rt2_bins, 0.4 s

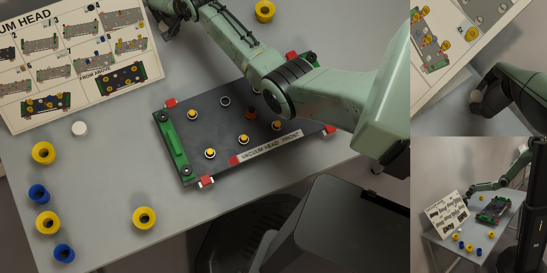R 396 584 863, 0 -1 -100, 42 91 -1, 19, tips 19 28 148, 20 81 150, 8 52 89, -13 48 79. Base. Camera -296 164 2245, 30 13 -94, 41 -91 1

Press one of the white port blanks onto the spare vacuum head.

0 128 128 137 128 128 128 250 129 143 123 130 114 123 128 128 124 128 128 125 128 128 128
